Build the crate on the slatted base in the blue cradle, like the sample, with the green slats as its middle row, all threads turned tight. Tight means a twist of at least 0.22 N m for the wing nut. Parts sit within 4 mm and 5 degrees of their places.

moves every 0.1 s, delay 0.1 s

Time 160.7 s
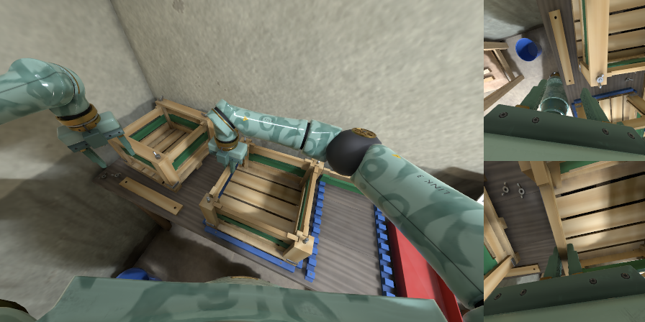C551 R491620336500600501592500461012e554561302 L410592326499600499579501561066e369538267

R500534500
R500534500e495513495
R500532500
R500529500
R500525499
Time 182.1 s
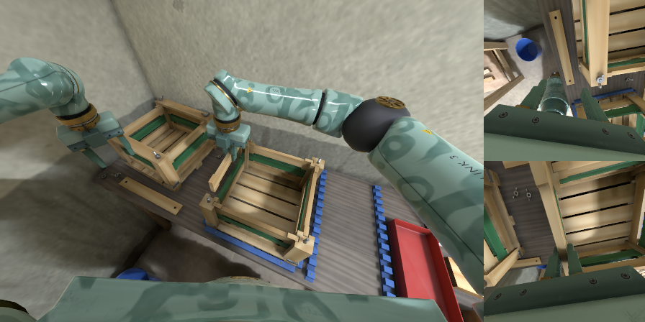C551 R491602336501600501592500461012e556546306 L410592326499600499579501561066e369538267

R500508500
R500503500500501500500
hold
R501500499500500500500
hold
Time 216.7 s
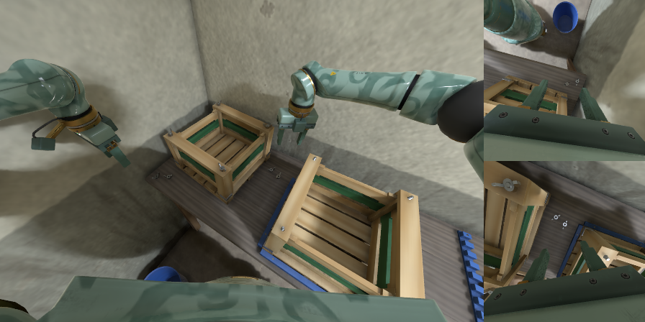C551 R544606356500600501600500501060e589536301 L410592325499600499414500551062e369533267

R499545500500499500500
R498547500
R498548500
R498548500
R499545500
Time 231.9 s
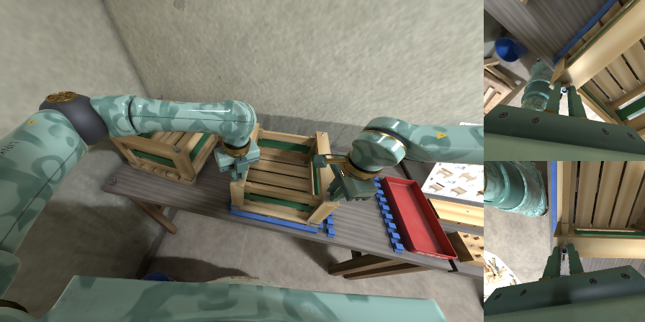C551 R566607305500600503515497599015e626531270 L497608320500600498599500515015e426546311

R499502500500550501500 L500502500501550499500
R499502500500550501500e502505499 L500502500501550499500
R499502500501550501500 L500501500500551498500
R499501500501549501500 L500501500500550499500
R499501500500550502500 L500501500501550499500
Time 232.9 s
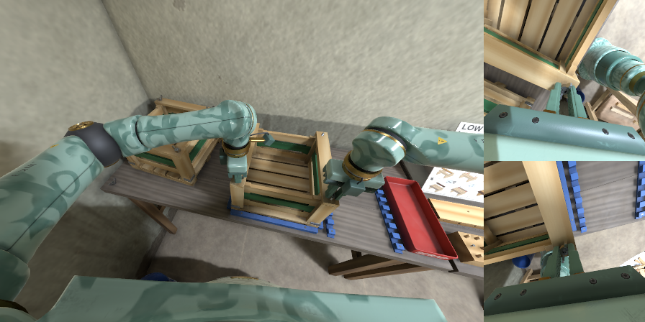C551 R566607305500600502595500467015e627539269 L497608320500600498496498400015e426559308

L500497499500502500500
R499497500501501500500
hold
hold
R499497500500500500529 L500497499500500500529
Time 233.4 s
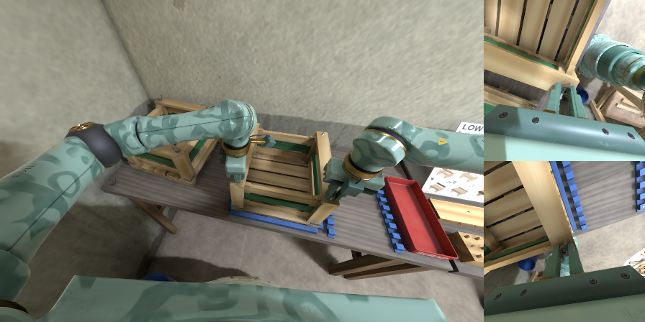C551 R566607305500600502594500465015e627539268 L497608320500600498494498400015e426559308

hold
hold
hold
R501499500 L500500500
R502496499499500501500 L499496498501500500500
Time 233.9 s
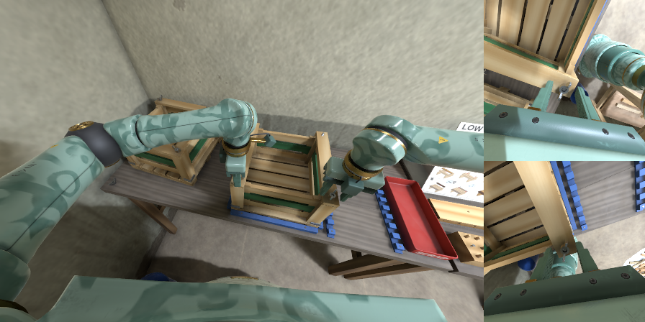C551 R566606305500600502594501466044e628539269 L497607320500600498494498400044e426558309

R505494499499499501500 L501493494502499501500
R512496507499494500500e503493495 L511494490501494501500
R518499516499489500500 L521497487500489500500
R519500515500487500500 L519500487500487500500
R516500508500487500500 L512501487500487500500
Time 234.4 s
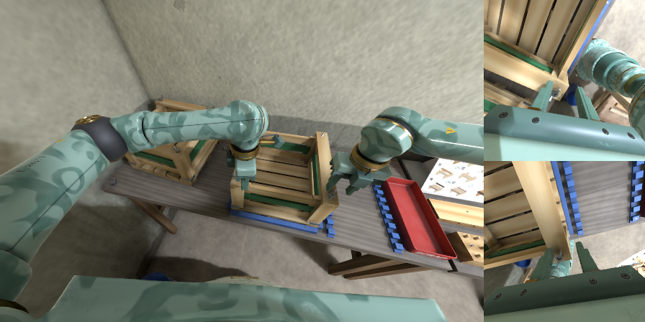C551 R573605310499600500598501479044e629537266 L504606315499600500508500400044e432555310

R512499499501487500500 L503499487500487500500
R508499491501487500500 L494499488500487500500e495499500
R504500483500486500500 L487499490500487500500
R500500479499486499500 L482500493500487500500
R496499480500487499500 L480500497500487500500
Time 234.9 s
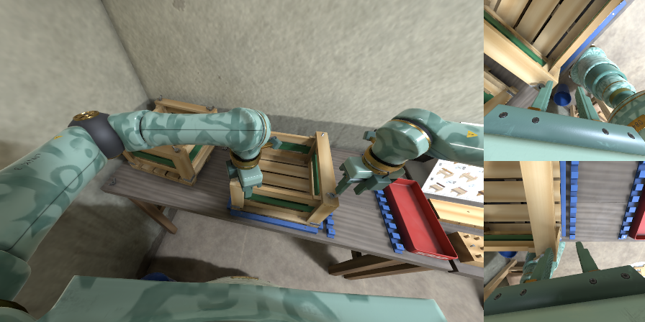C551 R577605305499600501600501505044e632536260 L500606309500600500533500406044e428554310

R493499481500487500500 L481500501499487500500
R489500487500487500500 L486499506500487500500
R487500496499487500500 L492499511500487500500
R485500505499486500500 L499500515500486500500
R485500512500486500500 L507500517500486501500
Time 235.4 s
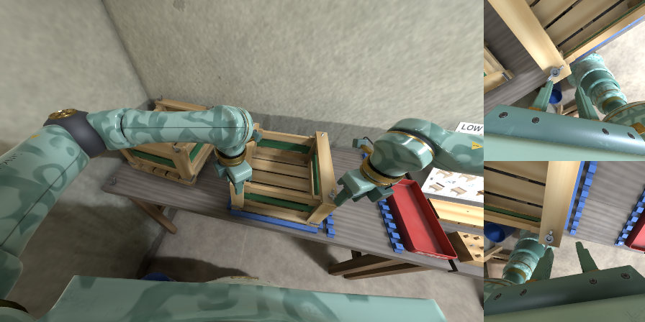C551 R571605301500600501595500530044e631536263 L495606314500600500556500417044e422552310

R488499519500487500500 L515500517500487501500
R491499523500487501500 L520499516500487500500
R494499525500487501500 L522499513501487499500
R498500524501487500500e490494514 L522500508501487499500
R503500518501487500500 L518500500500487500500
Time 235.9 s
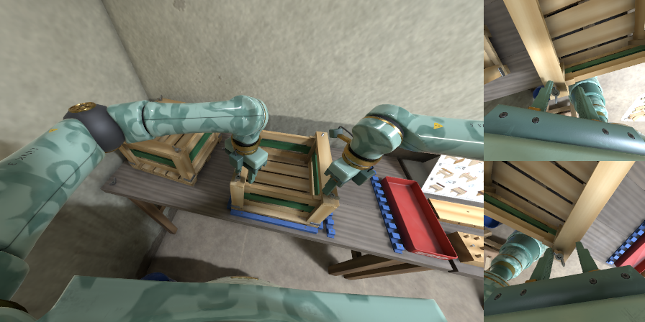C551 R567605313500600500585500553044e625534272 L505606321500600500575500434044e434550311

R508499511500487500500 L514500494500487500500
R513499503500487500500 L508500489500487500500
R515500496501487500500 L501499485500487500500
R514500488500487500500 L494499482500487500500
R512500482500487500500 L489499482500487499500
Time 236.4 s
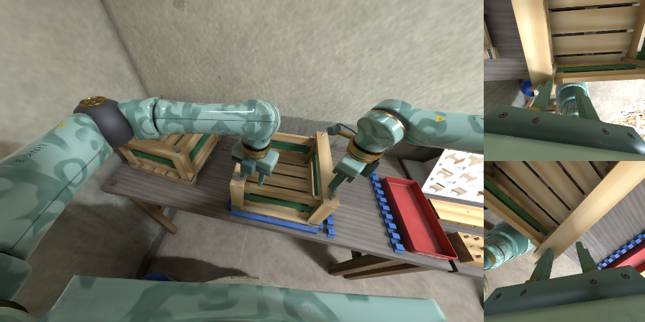C551 R573605314499600501569500573044e627533268 L507606315499600500589500455044e436547312

R508500481500487500500 L486499486500487500500
R503500483500487500500 L485500491500487500500
R496500486500487500500 L486500500500487500500
R489500490499487500500 L488500508500487501500
R483500496499486500500 L491500515500487501500
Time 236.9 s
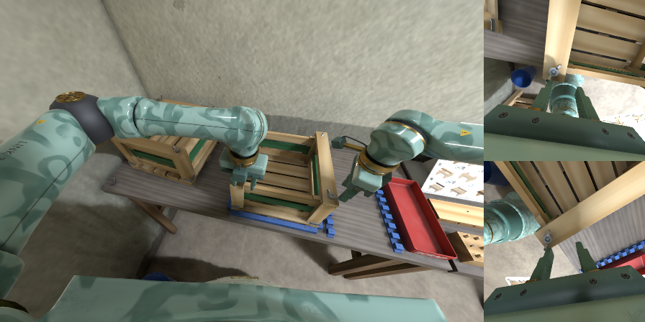C551 R573605306499600501548500588043e630533264 L500606313500600500598500479044e428545312

R479500502500486500500 L495499521500487500500
R477499508500487500500 L501499524500487500500
R476499513500487500500 L505499526500487500500
R480499515500487500500 L509500523500487500500
R487500516500487500500 L511500517501487500500
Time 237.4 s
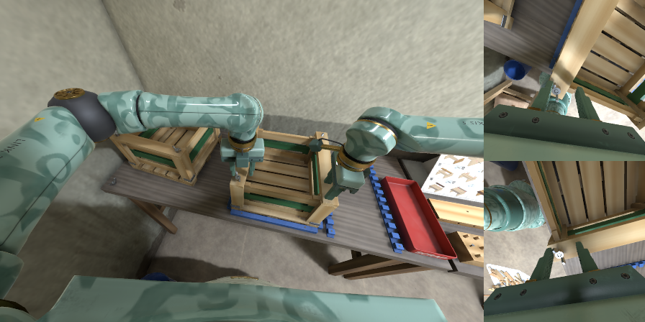C551 R562605311500600500524500597044e623532276 L502606325499600499600501504044e432544312

R495500514501487501500 L513499508501487500500
R503499512501487501500 L513499500501487499500
R511499509500487500500 L512500492500487499500
R516500504500487500500 L509500486500487500500
R519500498500487500500 L505500480500487500500
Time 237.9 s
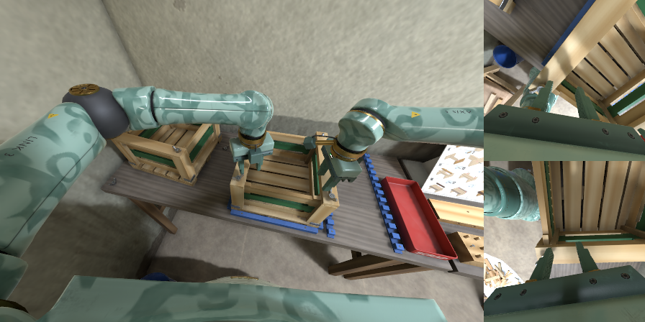C551 R565605316499600500498500600044e622531276 L507606325500600500596501529044e437542312

R519500495501487500500 L502499478500487500500
R516500491501487500500 L497499482500487500500
R510500488500487500500 L492500488500487500500
R501500486500487499500 L487500494499487500500
R493499485500487499500 L484500501499487500500
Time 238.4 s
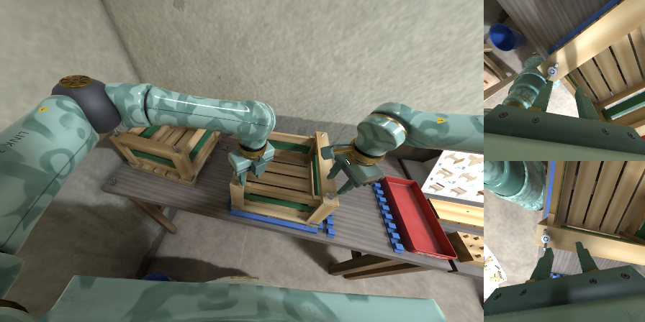C551 R571605312499600501474499596043e626530270 L505606317500600500585500552043e434538312

R486499485499486500500e495495506 L482499509500486500500
R480500487499486500500 L482499517500486500500
R475500491500487500500 L484499521500487500500
R473499495500487500500 L487500523500487501500
R477499500500487500500 L494500522500487501500
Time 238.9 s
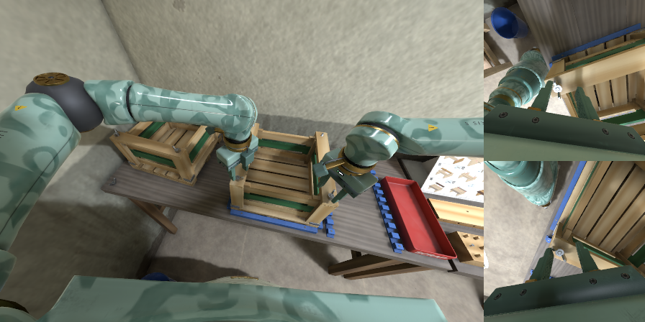C551 R560605307500600501450499586044e622528276 L497606326500600499569501573044e427537312

R484500504500487500500 L501500517500487500500
R491500509500487501500 L507499511501487500500
R498500513500487501500 L511499505501487500500
R506499514500487501500 L515500498501487500500
R512499514500487500500 L518500492500487500500
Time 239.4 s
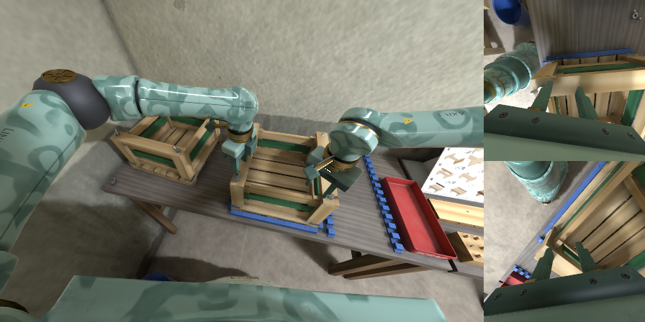C551 R557605311499600500429499571044e618527280 L501607331499600500548500588044e433536312

R516500511500487500500 L517499487500487500500
R518500508501487500500 L513500485500487500500
R516500501501487500500 L505500485500487500500
R512500494500487500500 L498499486500487499500
R507500486500486499500 L490499489500487499500
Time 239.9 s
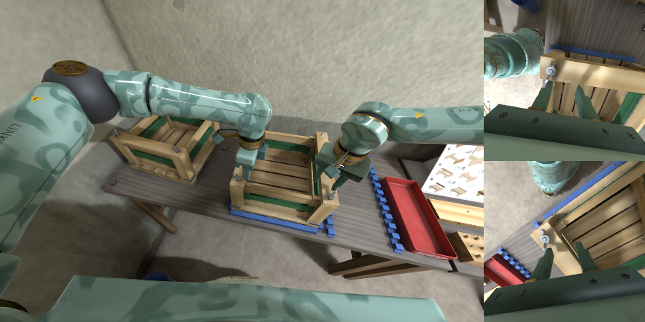C551 R565606314499600501414499551044e622527276 L505607324500600500525500597044e436533312

R501499481500486499500 L484500492500487500500
R495499477500487500500 L477500498500487500500
R490499475499488500500 L474500502499487500500
R486499480499488500500 L477500507500487501500
R485500486500488500500 L482499510500488501500
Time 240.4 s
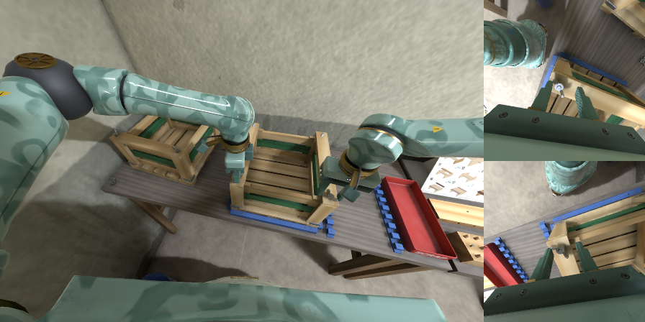C551 R562605303499600501404499527044e623526274 L494607324500600500499500600044e426530311

R490500493500492500500 L491499508500493500500
R499500499 L499500502
R512499508 L510500491
R522500513 L518500482
R517500508 L514499486
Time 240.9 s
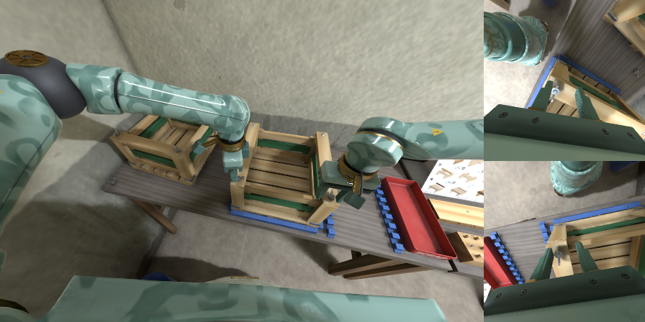C551 R565606304499600501402499520044e625526272 L496607321500600500493500600044e428530311

R507499502 L506499494
R500499501
hold
hold
hold
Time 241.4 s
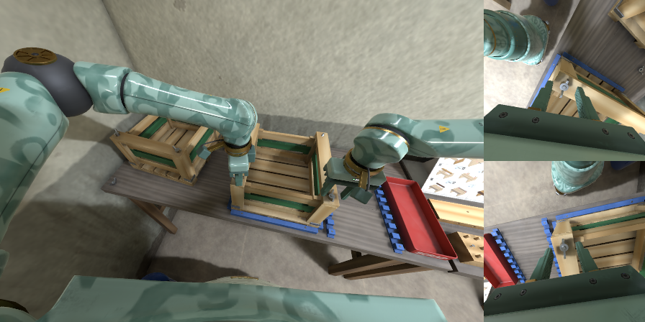C551 R566606305499600501402499520044e625526271 L497607320500600500493500600044e429529311

hold
R500500499 L500500499
hold
hold
hold
R500505499 L499504499
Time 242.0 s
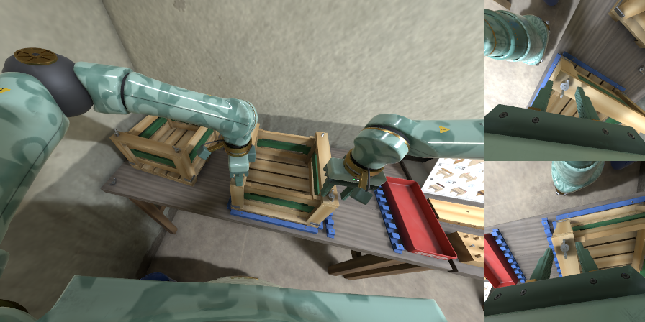C551 R566606305499600501402499520044e625526271 L497607320500600500493500600044e429529311

R499509499 L499509499
R499506499 L499507500
R500501500
hold
R500500499500500500460 L500499499500500500460
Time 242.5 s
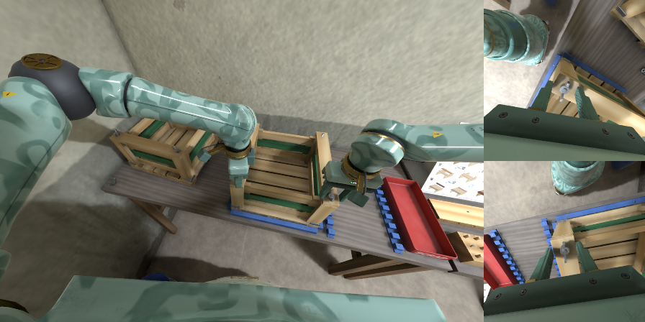C551 R566608305500600501402499520044e625527271 L497609320500600500493500600044e429531312

R500500500500500500460 L500500499500500500460
R500500500500500500464 L500500499500500500460
hold
R500500500500504500500 L500500499500503500500
R500500500500520500500e500499500 L500500499500520500500
